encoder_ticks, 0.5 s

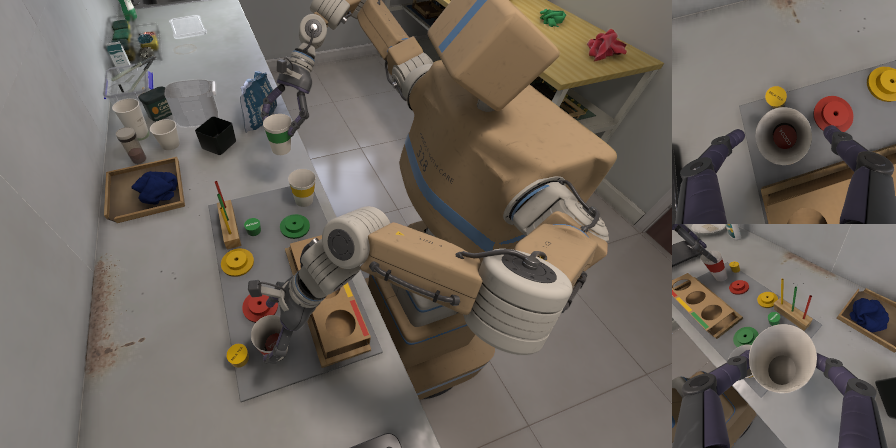R joints -15 111 46 131 -51 15 -148, 407 -274 1061, 55 44 -71, 62 -78 0, 61, tips 0 -40 146, 0 37 146. L joints 122 28 -112 92 -61 2 -129, 552 199 961, 48 -13 -87, -26 -97 0, 92, tips 0 55 146, 0 -54 147. Torso joints 410. Base. Camera 531 510 1614, -21 -60 -77, -94 33 0
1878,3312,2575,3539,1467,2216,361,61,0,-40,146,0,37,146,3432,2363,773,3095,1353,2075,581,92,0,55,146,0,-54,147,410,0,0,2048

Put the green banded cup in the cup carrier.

1913,3215,2562,3588,1440,2200,325,46,0,-36,145,0,29,145,3432,2363,773,3097,1352,2074,582,93,0,56,146,0,-55,147,410,0,0,2048
